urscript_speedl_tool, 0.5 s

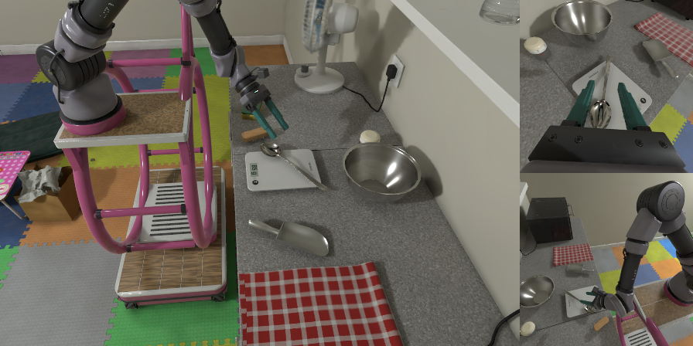R 54 628 811, 58 64 -50, -66 1 -75, 44. Camera 762, 0 70 71, 100 0 0

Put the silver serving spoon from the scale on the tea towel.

speedl(in_tool([-0.020, -0.007, 0.041, -0.08, 0.00, 0.05]), a=5)
rq_move(115)
